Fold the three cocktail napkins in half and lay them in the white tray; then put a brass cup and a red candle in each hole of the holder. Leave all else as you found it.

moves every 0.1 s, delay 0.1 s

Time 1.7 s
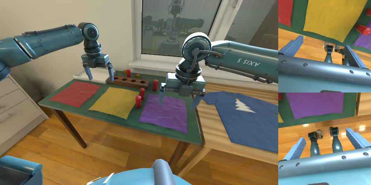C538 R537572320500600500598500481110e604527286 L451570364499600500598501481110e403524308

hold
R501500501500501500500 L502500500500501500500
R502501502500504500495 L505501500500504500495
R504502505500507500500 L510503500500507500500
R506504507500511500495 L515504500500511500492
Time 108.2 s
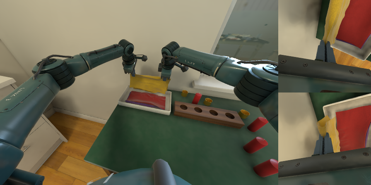C538 R542582388512590542475543413002e573533300 L493582402512590542476543413002e436538322

R501500504 L501500505
R500500502
hold
hold
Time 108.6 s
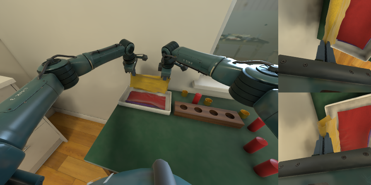C538 R542582389512590541475543413002e572533300 L493582403512590542476543413002e438538323

hold
hold
hold
R501502501 L501502501499500501500
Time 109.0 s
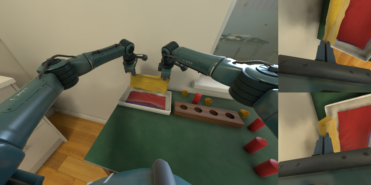C538 R542582389512590542476543413002e572533300 L493582403512590542476543413002e438538323

R501505501499500501500 L501505502
R501509502 L501509502
R500511502 L500511501
R499510498 L499511498e496501499
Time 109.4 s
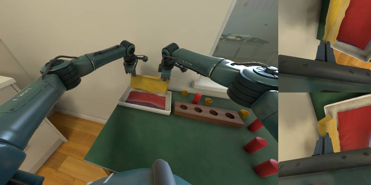C538 R543585390511591541475542413002e571535300 L493584403511591541475542413002e439539323

R499509494 L499510494
R498508491501499500500 L497508492
R497508490 L497508490
R497508490501500500500 L497508490501499500500
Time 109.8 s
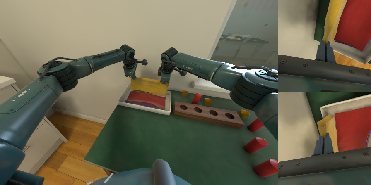C538 R542589386511590542476543413002e575537300 L492589400511591541475543413002e435540322

R497508490 L497508490
R498508490 L497508490501500500500
R498509491500500499500 L498508491
R498510491 L498509491
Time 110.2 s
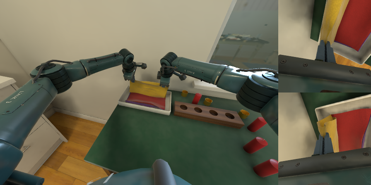C538 R541592383511590542476544413002e578537299 L491592397511590542476544413002e431541322

R498510491501500500500 L497510491500500499500
R498509491 L497510492501500499500
R497509491 L498509492
R498507493 L498507494
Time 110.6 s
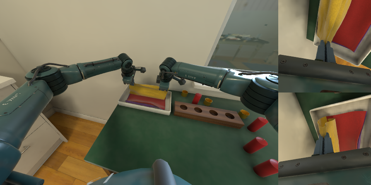C538 R539596379511590543476545414002e582539298 L490596393512589543476545414002e426544320

R499505496 L498505496
L499503498
R500501499
L500500500
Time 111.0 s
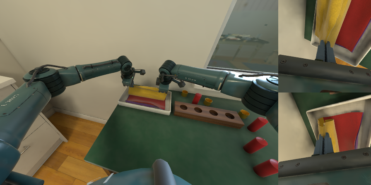C538 R539598377511590543476544414002e582539298 L490598392512589543476545414002e425544320

R500500500501500499500
hold
R500500500500500500500
hold
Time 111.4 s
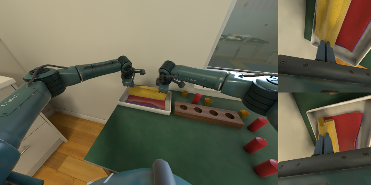C538 R539598377512589544476545414002e582539298 L490598392512589543476545414002e425544320

hold
hold
R499500498 L499501498
R499501496 L498502496501500500500
R498503493 L497503493
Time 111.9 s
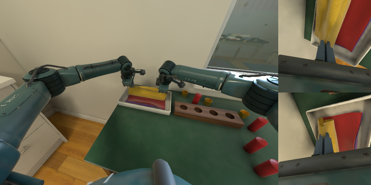C538 R539598377512589543476545414002e582539298 L490598391512589543476545414002e425544320

R498504491501500499500 L497504490501500500500
R498505489 L497504489
R498504489 L497505489501500500500
R497505489501501500500 L497504490
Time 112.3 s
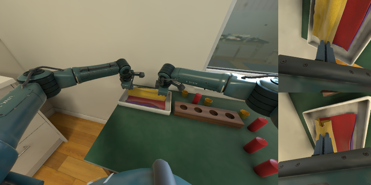C538 R538600373512589544476546414002e585539297 L489600386512589545476546415002e420545319

R497505489 L496505490501500500500
R498506490 L497505490
R498506490 L497506490501500500500
R498506491501500499500 L497506490
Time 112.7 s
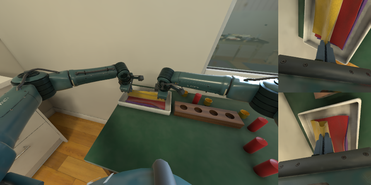C538 R537602369513588545476547415002e586540296 L488602383513588546476547415002e418546318

R497506491 L497507491501500500500
R497507491 L497508491e493499497
R498508491 L497508491
R498509491501500500500 L497507492501500500500
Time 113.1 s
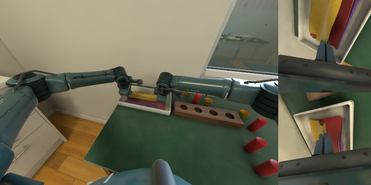C538 R535604365513588546476548415002e587541296 L486605379513588546476548416002e414547316

R498509492 L497508492
R498509492501500500500 L498509492501500500500
R499508493 L498509493
R499507494501500499500 L498508494501500500500
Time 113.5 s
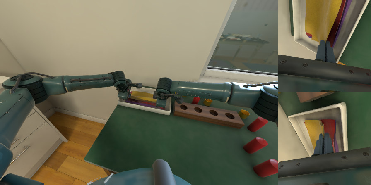C538 R535609361513587547476549416002e589543295 L485608375513587548476549416002e412548315

R499505496 L498505497
hold
hold
L500500500
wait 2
R501499501 L500499501
